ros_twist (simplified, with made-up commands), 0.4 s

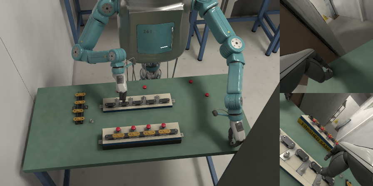R 398 -197 88, 2 -2 -100, 100 1 2, 18, tips 15 24 125, 15 70 126, 7 44 74. L 675 310 17, 1 0 -100, -97 -26 -1, 3, tips 16 -34 124, 16 -58 126, 7 -45 62. Base. Camera 1254 -188 1170, -63 6 -78, 10 100 -1

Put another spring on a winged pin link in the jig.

right_twist: {linear: {x: 0.000, y: 0.000, z: 0.000}, angular: {x: 0.00, y: 0.00, z: 0.00}}
right_gripper: {position: 0.072}
right_thumb: {thumb_x: 0.000, thumb_y: -0.074, thumb_z: -0.009}
right_index: {index_x: 0.001, index_y: 0.068, index_z: -0.008}
right_middle: {middle_x: 0.000, middle_y: 0.000, middle_z: 0.000}
left_twist: {linear: {x: 0.000, y: 0.000, z: 0.000}, angular: {x: 0.00, y: 0.00, z: 0.00}}
left_gripper: {position: 0.000}
left_thumb: {thumb_x: 0.000, thumb_y: 0.000, thumb_z: 0.000}
left_index: {index_x: 0.000, index_y: 0.000, index_z: 0.000}
left_middle: {middle_x: 0.000, middle_y: 0.000, middle_z: 0.000}
cmd_vel: {linear: {x: 0.000, y: 0.000}, angular: {z: 0.000}}
